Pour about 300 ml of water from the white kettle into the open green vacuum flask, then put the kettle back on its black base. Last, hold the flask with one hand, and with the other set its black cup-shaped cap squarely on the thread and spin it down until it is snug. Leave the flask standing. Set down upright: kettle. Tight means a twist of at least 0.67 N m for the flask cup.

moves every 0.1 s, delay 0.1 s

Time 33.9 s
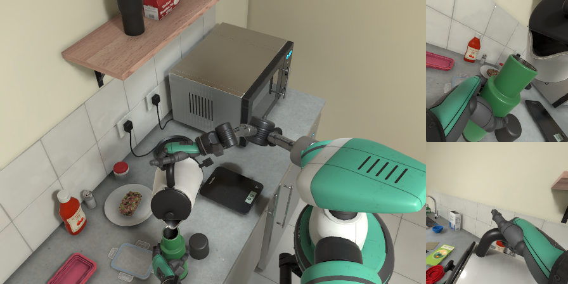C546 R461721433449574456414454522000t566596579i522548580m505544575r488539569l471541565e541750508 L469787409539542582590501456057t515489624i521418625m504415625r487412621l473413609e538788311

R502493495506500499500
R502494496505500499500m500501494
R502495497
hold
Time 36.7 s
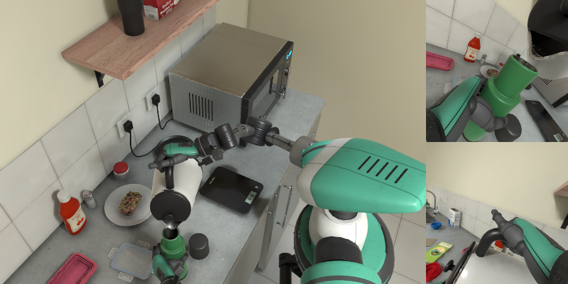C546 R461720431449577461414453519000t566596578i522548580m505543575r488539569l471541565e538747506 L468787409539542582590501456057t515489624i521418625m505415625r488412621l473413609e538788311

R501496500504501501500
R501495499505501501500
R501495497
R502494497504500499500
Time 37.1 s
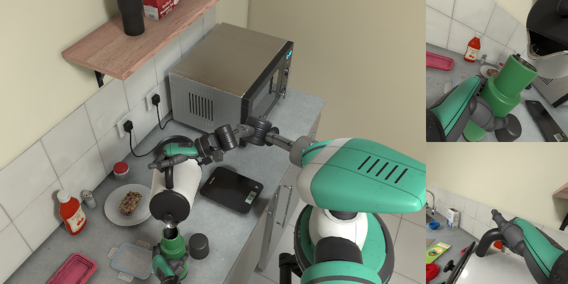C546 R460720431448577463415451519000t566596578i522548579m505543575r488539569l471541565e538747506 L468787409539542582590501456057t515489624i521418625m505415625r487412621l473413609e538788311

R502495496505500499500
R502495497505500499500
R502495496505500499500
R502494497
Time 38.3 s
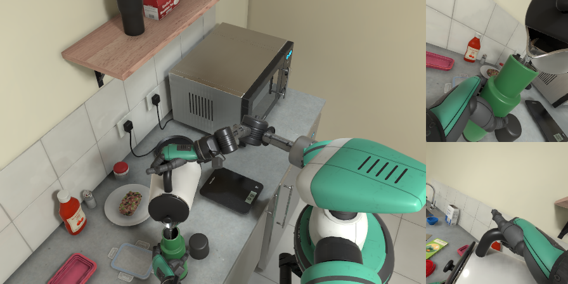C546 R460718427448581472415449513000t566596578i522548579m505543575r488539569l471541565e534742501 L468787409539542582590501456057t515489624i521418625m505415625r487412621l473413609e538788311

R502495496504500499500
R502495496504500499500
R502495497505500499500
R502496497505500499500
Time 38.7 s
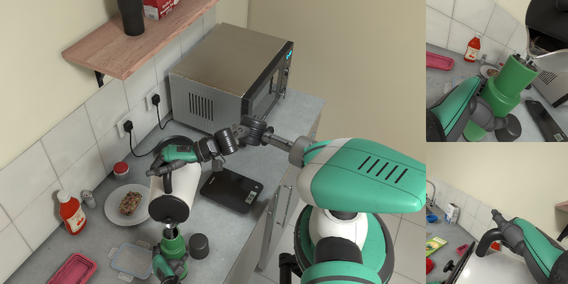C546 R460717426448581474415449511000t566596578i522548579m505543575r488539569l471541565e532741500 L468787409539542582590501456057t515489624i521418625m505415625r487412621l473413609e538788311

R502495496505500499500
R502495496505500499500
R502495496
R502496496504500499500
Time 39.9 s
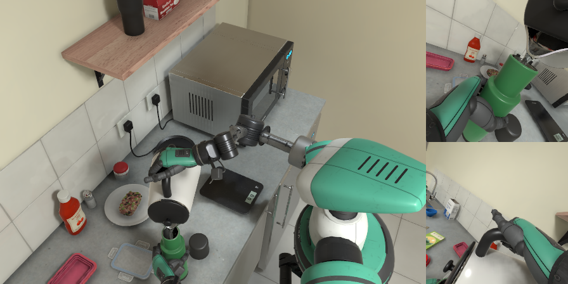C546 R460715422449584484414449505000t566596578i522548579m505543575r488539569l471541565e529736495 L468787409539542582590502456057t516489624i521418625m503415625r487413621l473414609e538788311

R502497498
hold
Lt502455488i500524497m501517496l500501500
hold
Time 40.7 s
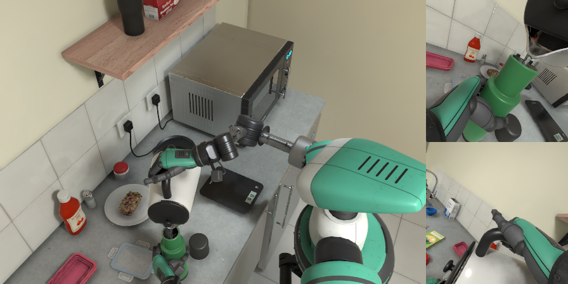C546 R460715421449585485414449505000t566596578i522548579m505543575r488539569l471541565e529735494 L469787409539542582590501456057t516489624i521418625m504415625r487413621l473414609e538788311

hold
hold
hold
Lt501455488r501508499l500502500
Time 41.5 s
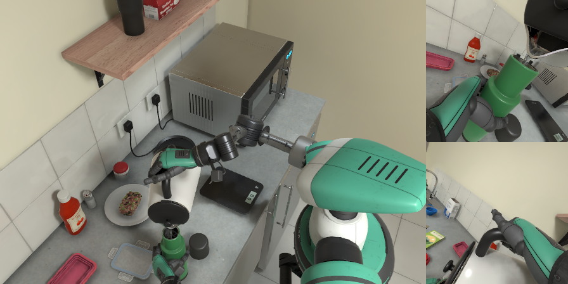C546 R460715421449585485414449505000t566596578i522548579m505543575r488539569l471541565e529735494 L469787409539542582590501456057t516489624i521418625m504415625r487413621l473414609e538788311

hold
hold
hold
Ll501502500
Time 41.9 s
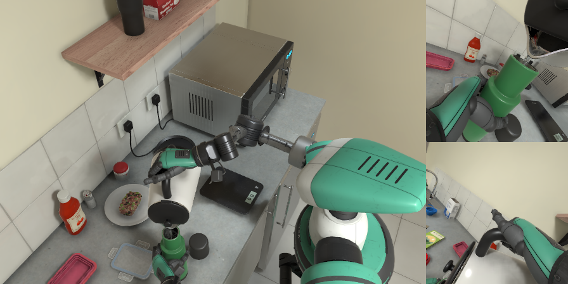C546 R460715421449585485414449505000t566596578i522548579m505543575r488539569l471541565e529735494 L468787409539542582590501456057t516489624i521418625m504415625r487413621l473414609e538788311

hold
R502498502
R502499504499500500500
R502500508496500500500e506508511
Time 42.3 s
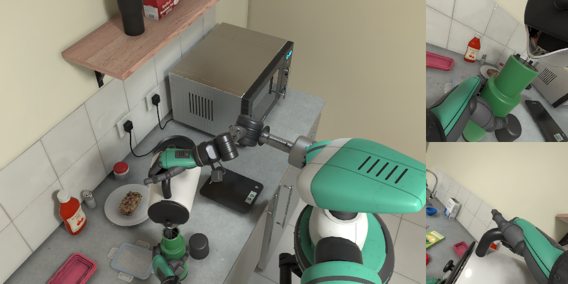C546 R460715421449585485414449505000t566596578i522548579m505543575r488539569l471541565e529735494 L468787409539542582590501456057t516489624i521418625m504415625r487413621l473414609e538788311

R502502512494500500500e509510515
R503503515492500499500e511513517
R503504516490500499500e513515518
R503505517489500500500e515517518
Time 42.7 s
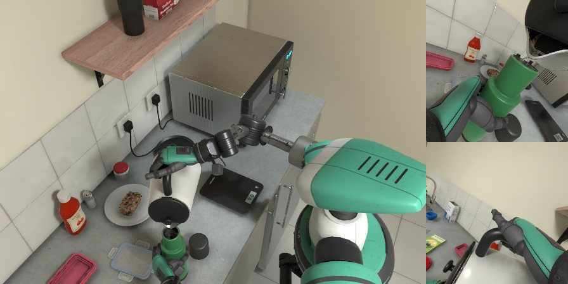C546 R460716424448583479415448509000t566596578i522548579m505543575r488539569l471541565e532739499 L468787409539542582590501456057t515489624i521418625m504415625r487413621l473414609e538788311

R502507519488500500500e519519521
R503509519487500499500e520520520
R503509519487500499500e521520519
R502507518487501500500e521518517
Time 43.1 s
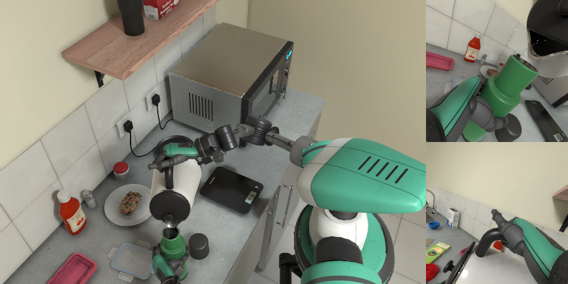C546 R460720432448576462415451519000t566596578i522548579m505543575r488539569l471541565e539747507 L468787409539542582590501456057t515489624i521418625m504415625r487412621l473414609e538788311

R502505518487501500500e522516517
R502503518487500500500e522514515
R503502520486500499500e523513515
R502502520487500499500e523511514
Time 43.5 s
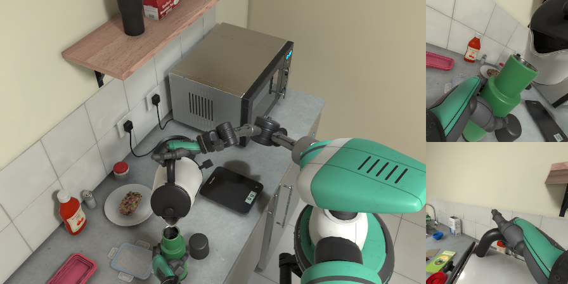C546 R461723437447568449416454528000t566596578i522548579m505543575r488539569l471541565e548754513 L468787409539542582590501456057t515489624i521418625m504415625r488412621l473414609e538788311

R502503518488500500500e522511512
R502501513491500500500e516508508
R502499506e509503505
Re503499502
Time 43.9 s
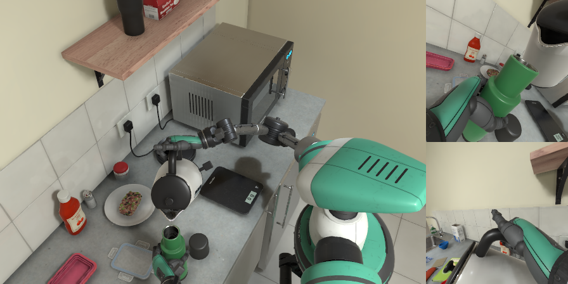C546 R461724445446556437416459536000t566596578i522548579m505543575r488539569l471541565e556759517 L469787409539542582590501456057t515489624i521418625m504415625r488412621l473414609e538788311

hold
R501498500
hold
hold
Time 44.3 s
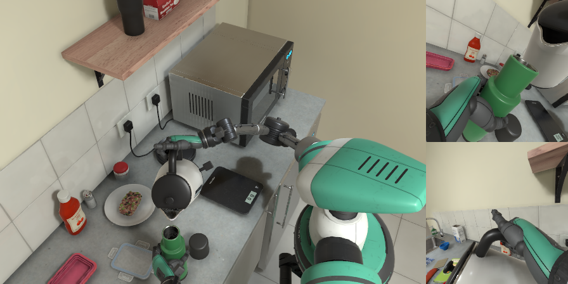C546 R461724445446555436416460537000t566596578i522548579m505543575r488539569l471541565e556759517 L468787409539542582590501456057t515489624i521418625m504415625r488412621l473414609e538788311

hold
hold
Re502498502
Re505492505
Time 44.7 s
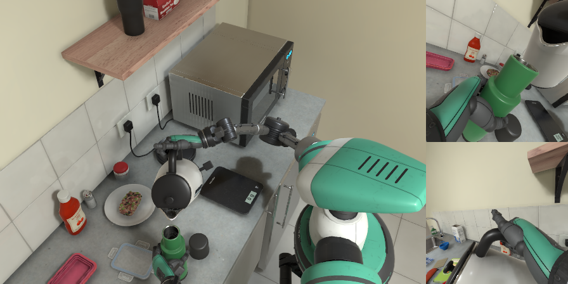C546 R461724445446555436416460537000t566596578i522548579m505543575r488539569l471541565e556759517 L469787409539542582590501456057t515489624i521418625m504415625r488412621l473414609e538788311

Re507486508
R502498501500500499500e508482511
R501499506499501499500
R500500515498502500500
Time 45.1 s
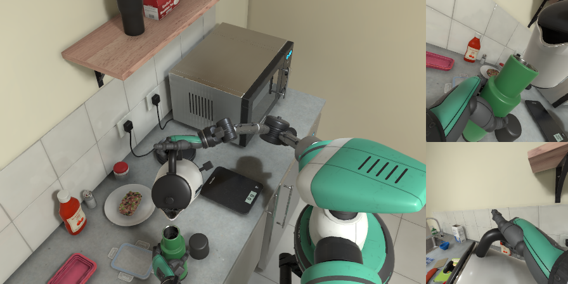C546 R461724445447555436416461536000t566596578i522548579m505543575r488539569l471541565e557756518 L468787409539542582590501456057t515489624i521418625m504415625r488412621l473414609e538788311

R499504527495503500500
R497507540493504501500
R497509548492504501500
R497509551491504501500
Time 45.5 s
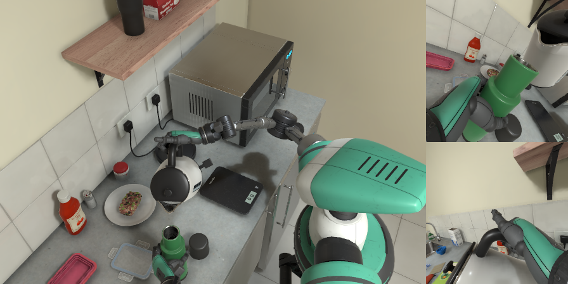C546 R460726455443550434418462542000t566596578i522548579m505543575r488539569l471541565e566754523 L468787409539542582590501456057t515489624i521418625m504415625r488412621l473414609e538788311

R496509551491505501500
R496509551491505501500
R496510551491505501500
R496510551490505501500
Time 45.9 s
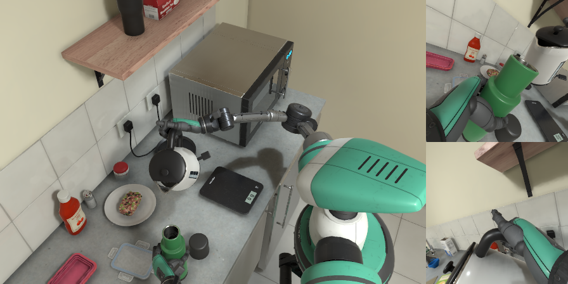C546 R458730473439541433421466551000t566596578i522547579m505543575r488539569l471541565e580751527 L469787409539542582590501456057t515489624i521418625m504415625r488412621l473414609e538788311

R496510551490505501500
R496509550490506502500
R496509549491506502500
R497509547491505501500e507489502
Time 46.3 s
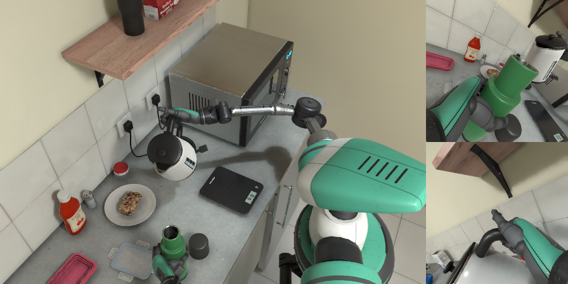C546 R456734494434530432425471560000t566596578i522547579m505543575r488539569l471541565e587746529 L469787409539542582590501456057t515489624i521418625m504415625r488412621l473414609e538788311

R498509545491506501500e505490502
R499508542491507502500e504493502
R501509536492508502500i500500494r500501495e503493501 Le500501500
R502508532494508502500e503493501 Le500501501
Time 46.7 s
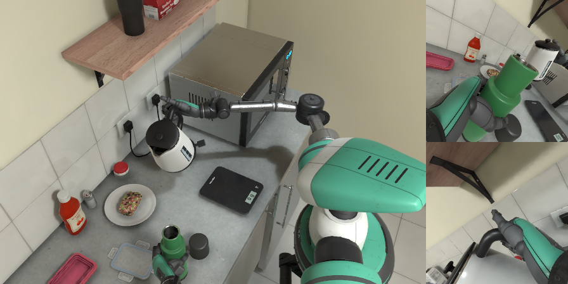C546 R454739515426519435432478570000t566596578i522547579m505543575r488539569l471541565e590742529 L468787409539542582590501456057t515489624i521418625m504415625r488412621l473414609e538788311

R503507528494509502500e503493501 Li499524496r501509500l500503501e501501501
R505508526494512503500
R507510526494515503500
R509512526494516502500
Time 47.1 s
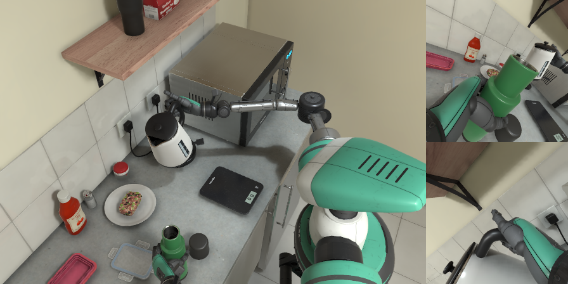C546 R454742526419511442441480578000t566596578i522547579m505543575r488539568l471541565e591740530 L468787409539542582590501456057t515489624i521419625m504415625r488412621l473414609e538788311

R510511518495515503500i500500494
R511511512496515503500
R512510509496516503500
R513508507497517504500
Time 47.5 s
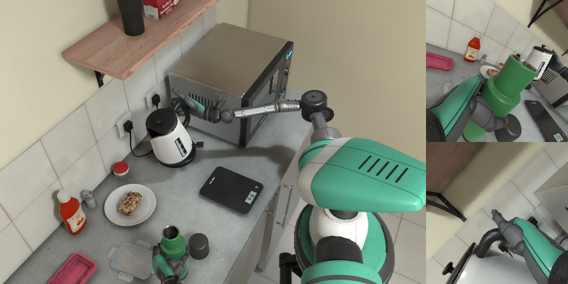C546 R457747535408505461461483590000t566596578i522547579m505543575r488539568l471541565e593739530 L469787410539542582590501456057t515489624i521419625m504415625r488413621l473414609e538788311

R513509506497517504500
R512510506497517504500
R511509506496517504500
R511509505497516504500
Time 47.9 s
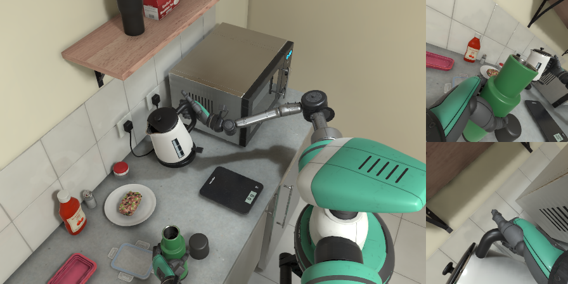C546 R462752540401499484484484597000t566596578i522547579m505543575r488539568l471541565e594739530 L469787409539542582590501456057t515489624i521419625m504415625r488413621l473414609e538788311

R511508505497516505500
R511508505497517505500
R510508505497517505500
R510508505497517505500
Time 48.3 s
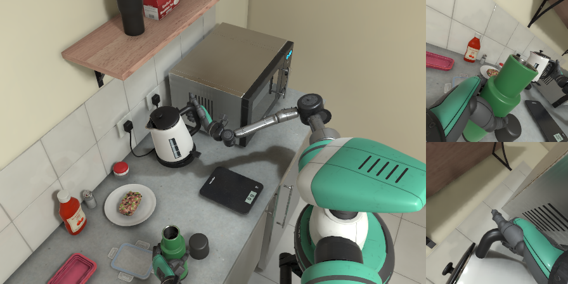C546 R466756544400494507508486599000t566596578i522547579m505543575r488539568l471541565e591743529 L469787409539542582590501456057t515489624i521419625m504415625r488413621l473414609e538788311

R510507506497516506500e484515497
R510507506497516506500
R509507506497517506500
R509508506497517505500
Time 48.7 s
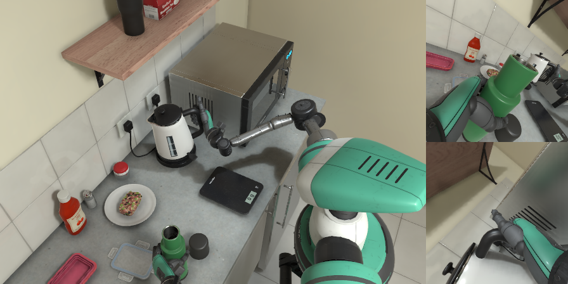C546 R470760547404490528529490595000t566596578i522547579m505543575r488539568l471541565e585749528 L469787409539542582590501456057t515489624i521419625m504415625r488413621l473414609e538788311

R509508506497516505500
R508508505498515505500 Ll501502500
R507510504498512505500
R505512503498508504500
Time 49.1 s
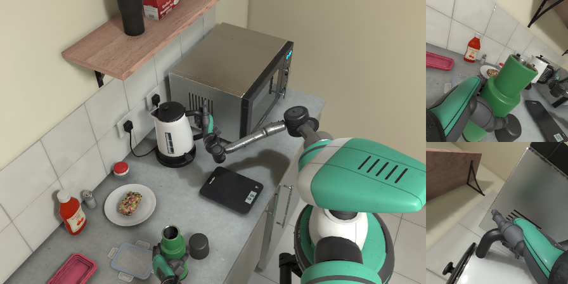C546 R475765551415487551552494585000t566596578i522547579m505543575r488539568l471541565e579756526 L469787409539542582590501456057t515489624i521419625m504415625r488413621l473414609e538788311

R503513502499505503500
R502514500
R501512499
R501508500
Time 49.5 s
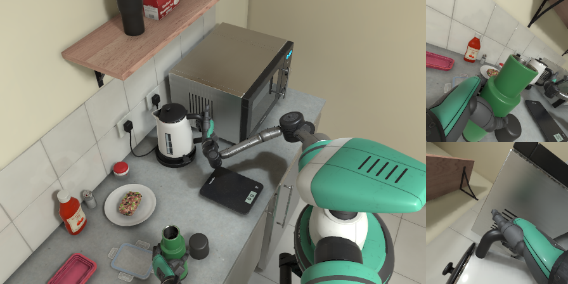C546 R476770552420485558559496581000t566596578i522547579m505543575r488539568l471541565e576760524 L469787409539542582590501456057t515489624i521419625m504415625r488413621l473414609e538788311

R500503499
R501500499
R501499499
hold
